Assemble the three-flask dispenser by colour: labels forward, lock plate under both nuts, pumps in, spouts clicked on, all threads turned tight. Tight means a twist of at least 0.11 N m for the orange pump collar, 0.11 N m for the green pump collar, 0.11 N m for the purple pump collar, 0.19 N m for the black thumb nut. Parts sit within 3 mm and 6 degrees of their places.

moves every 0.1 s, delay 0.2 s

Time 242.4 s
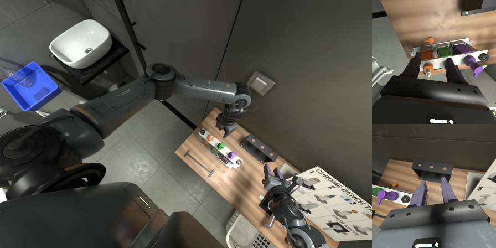C571 R602677255527567569593499464036e607583150 L549686303499599488554490416060e478598319

L500505503501489507500e519492487
L500502502501494504500
hold
hold
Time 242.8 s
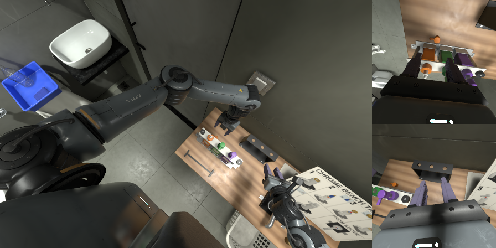C571 R602677255527567569593500464036e607583150 L549689305487598486574500432060e491592312

hold
R500502500 L500502500
R500507500e500508499 L500508500e499507501
R500515500e499515499 L499515500e499515501
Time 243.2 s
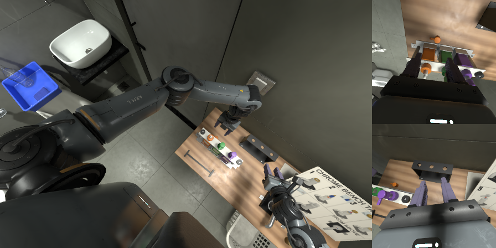C571 R602677255527567569593500464036e607583150 L549689305487598486574501433060e492592311

R499521499e500520500 L499521499e499521500
R500525500e500523502 L500525500e500523498
R501525500e500524501 L500526500e500523498
R500522500e500522500 L500523500e500521500
